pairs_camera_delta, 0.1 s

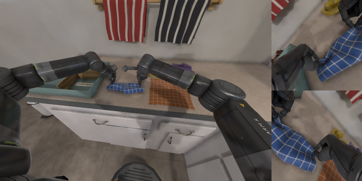R 27 -46 631, 1 75 67, -8 -66 74, 0, tips 15 42 123, 16 55 124, 6 45 63, -10 43 56, -22 42 51. L -162 -62 648, -1 74 67, -32 63 -71, 0, tips 14 -41 122, 17 -52 124, 7 -45 62, -11 -43 56, -22 -42 51. Base. Head 8 42. Camera 431, 0 -72 -69

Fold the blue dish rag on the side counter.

R: position x=+1 y=-20 z=-21 rotation rx=+0.4 ry=+0.8 rz=+0.7 thumb thumb_x=+6 thumb_y=+36 thumb_z=-22 index index_x=+8 index_y=-35 index_z=-23 middle middle_x=+0 middle_y=+0 middle_z=+0 ring ring_x=+0 ring_y=+0 ring_z=+0 little little_x=+1 little_y=-1 little_z=+1 | L: position x=-2 y=-19 z=-21 rotation rx=-0.1 ry=-1.0 rz=-1.1 thumb thumb_x=+8 thumb_y=-36 thumb_z=-22 index index_x=+8 index_y=+35 index_z=-24 middle middle_x=+0 middle_y=+0 middle_z=+0 ring ring_x=+0 ring_y=+0 ring_z=+0 little little_x=+0 little_y=+0 little_z=+0
